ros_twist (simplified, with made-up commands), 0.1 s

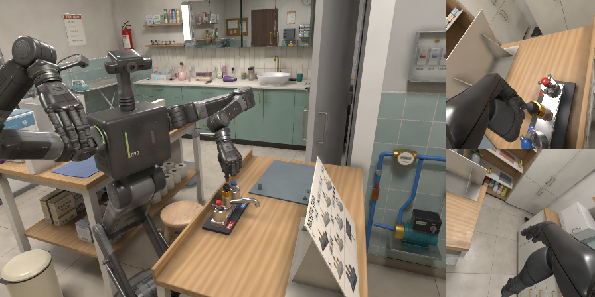R 369 -343 465, 0 0 -100, 100 0 0, 96, tips 15 -12 123, 21 106 124, 4 106 125, -13 107 122, -28 104 102. L 396 150 165, 0 0 -100, -92 39 0, 0, tips 21 -44 80, 17 -50 125, 6 -44 74, -10 -40 66, -22 -38 59. Base. Camera 1116 -593 703, -65 66 -37, 72 69 -4

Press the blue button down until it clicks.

right_twist: {linear: {x: 0.000, y: 0.000, z: 0.000}, angular: {x: 0.00, y: 0.00, z: 0.00}}
right_gripper: {position: 0.096}
right_thumb: {thumb_x: 0.000, thumb_y: 0.000, thumb_z: 0.000}
right_index: {index_x: 0.000, index_y: 0.000, index_z: 0.000}
right_middle: {middle_x: 0.000, middle_y: 0.000, middle_z: 0.000}
right_ring: {ring_x: 0.000, ring_y: 0.000, ring_z: 0.000}
right_little: {little_x: 0.000, little_y: 0.000, little_z: 0.000}
left_twist: {linear: {x: -0.051, y: 0.124, z: -0.050}, angular: {x: 0.02, y: -0.01, z: 0.29}}
left_gripper: {position: 0.000}
left_thumb: {thumb_x: 0.000, thumb_y: 0.000, thumb_z: 0.000}
left_index: {index_x: 0.000, index_y: 0.000, index_z: 0.000}
left_middle: {middle_x: 0.000, middle_y: 0.000, middle_z: 0.000}
left_ring: {ring_x: 0.000, ring_y: 0.000, ring_z: 0.000}
left_little: {little_x: 0.000, little_y: 0.000, little_z: 0.000}
cmd_vel: {linear: {x: 0.000, y: 0.000}, angular: {z: 0.00}}
